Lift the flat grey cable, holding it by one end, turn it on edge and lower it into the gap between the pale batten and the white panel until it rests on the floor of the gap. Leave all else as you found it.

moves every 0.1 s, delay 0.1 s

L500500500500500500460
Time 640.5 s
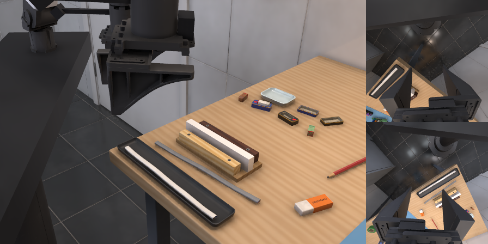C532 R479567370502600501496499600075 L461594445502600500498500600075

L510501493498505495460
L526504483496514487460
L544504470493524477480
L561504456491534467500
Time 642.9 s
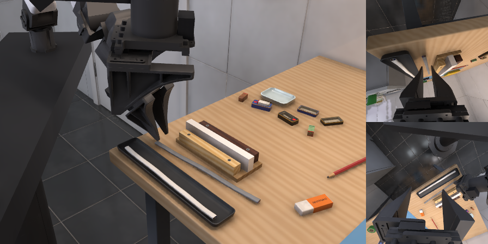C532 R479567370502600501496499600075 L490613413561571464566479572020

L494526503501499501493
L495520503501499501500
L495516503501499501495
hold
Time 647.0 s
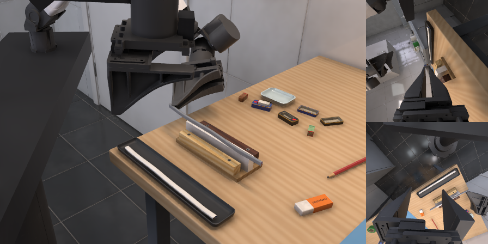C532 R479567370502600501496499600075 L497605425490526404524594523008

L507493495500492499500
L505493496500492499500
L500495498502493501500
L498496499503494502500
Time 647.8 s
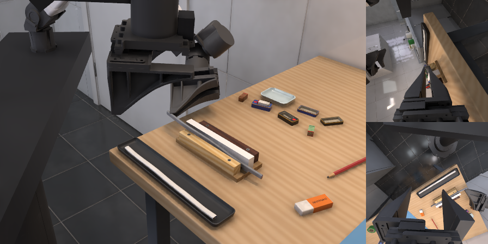C532 R479567370502600501496499600075 L496609426494530405516594529008

L505504498
hold
hold
hold
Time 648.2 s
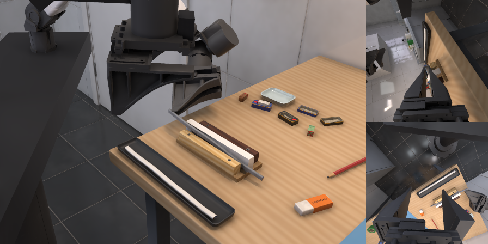C532 R479567370502600501496499600075 L497608426493532406515594531008

L500507502501502501500
L498507506500504502500
L501507506499505501500
L502509505498506499500
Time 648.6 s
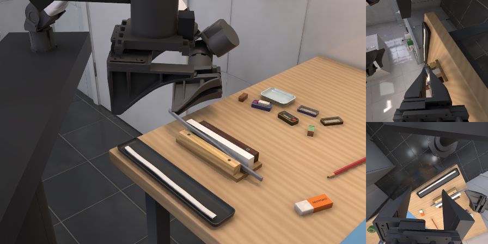C532 R479567370502600501496499600075 L497608426493533406515594531008

L501513504497505498500
L500518504495504496500
L499520504495503495500
L499521502495502494500
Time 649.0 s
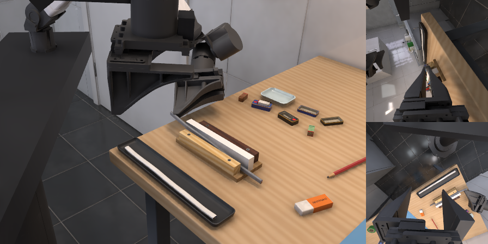C532 R479567370502600501496499600075 L498610427491532406518594530008

L499523501497501493500
L498525501499501492500
L496525500500501492500
L494525499501501493500
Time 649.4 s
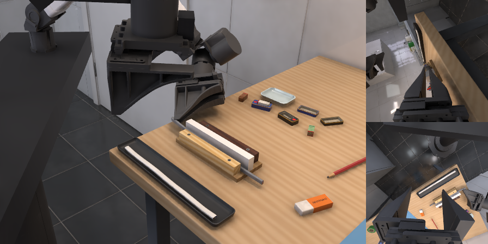C532 R479567370502600501496499600075 L498614426492530405524593527008

L493524499
L493523500
L493522500
hold
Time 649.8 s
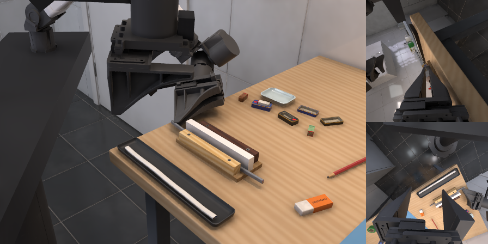C532 R479567370502600501496499600075 L498615426493530405529592526008

hold
L493518500503500501500
hold
hold
L493517501503500501510
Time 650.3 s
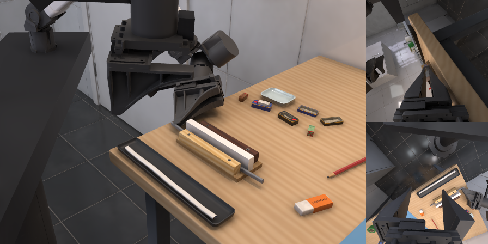C532 R479567370502600501496499600075 L498616426493530405529592526008

hold
L494515501502501502500
L496507505501502502500
L500498511499503501500
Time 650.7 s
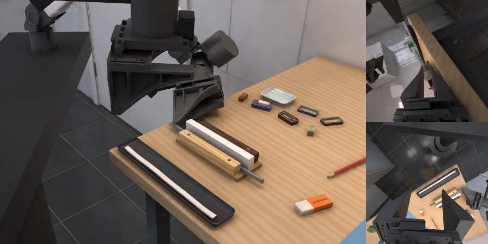C532 R479567370502600501496499600075 L498616426493530405530592526018

L503490517500504500500
L506482522501503498500
L510476527507502495500
L511468530512500491500
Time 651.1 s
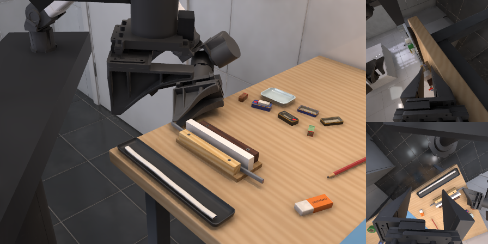C532 R479567370502600501496499600075 L498616430491531405530591528018

L513452528515500486500
L517437523516500481500
L520431515512500478500
L521434508507499479500
